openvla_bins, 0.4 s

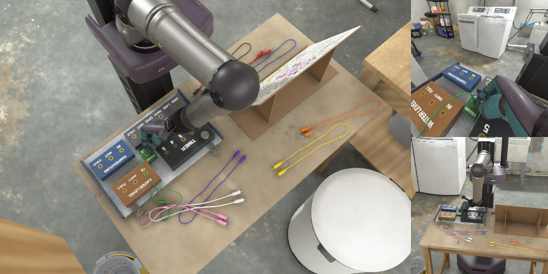R -190 41 1201, -27 74 61, -81 -52 26, 0, tips 12 45 122, 16 54 126, 7 43 68, -10 41 61, -22 40 55. Base. Camera 1149, -5 -38 -92

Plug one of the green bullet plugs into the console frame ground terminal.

128 126 128 128 128 128 11 128 115 130 126 143 131 128 128 131 128 128 130 129 127 130 128 128 128
